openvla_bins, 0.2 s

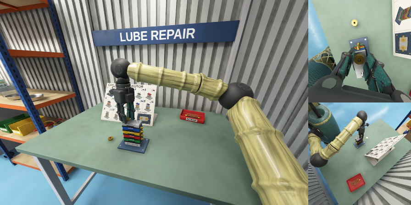R -138 73 519, 0 93 37, 66 -28 70, 34. Base. Camera 435, 0 -93 -38

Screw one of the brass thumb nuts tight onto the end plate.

128 128 128 128 70 105 35 128 128 128
